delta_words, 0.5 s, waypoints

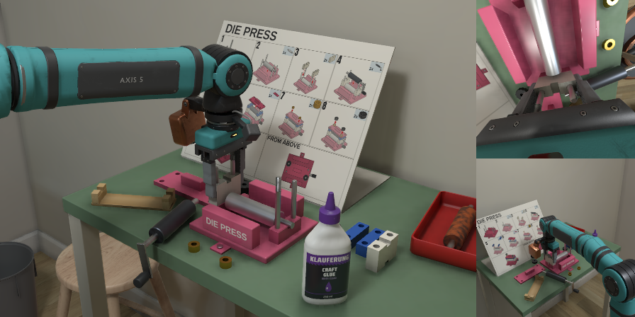R -28 505 1013, 0 100 0, -65 0 -76, 68. Camera 578, 0 41 91, 100 1 0

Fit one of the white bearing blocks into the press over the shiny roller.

R down 1 open 14
